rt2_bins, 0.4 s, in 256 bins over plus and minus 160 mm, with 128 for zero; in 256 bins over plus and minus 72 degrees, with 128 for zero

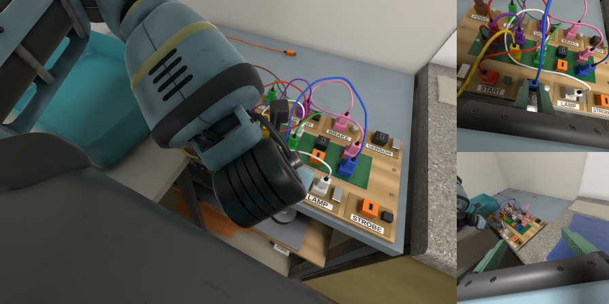R 412 -353 1101, 59 70 -40, 77 -64 1, 110. L 423 51 914, 65 -1 -76, -1 -100 1, 17. Base. Head 28 55. Camera 188 34 1264, 51 27 -82, 47 -88 0

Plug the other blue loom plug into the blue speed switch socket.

0 128 128 128 128 128 128 0 128 128 122 128 129 128 255 128 128 128 128 128
